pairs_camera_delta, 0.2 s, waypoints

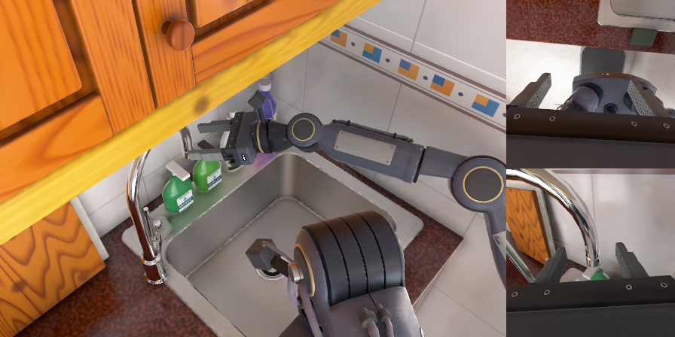R -110 -56 935, -96 5 29, 16 -73 67, 70. L 78 222 532, 1 67 74, 69 -54 48, 110. Camera 1805, -1 -67 -74

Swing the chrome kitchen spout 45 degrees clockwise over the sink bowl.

R: position x=-30 y=-1 z=+13 rotation rx=+0.7 ry=-3.3 rz=+2.1 grip=-17 | L: position x=+0 y=+0 z=+0
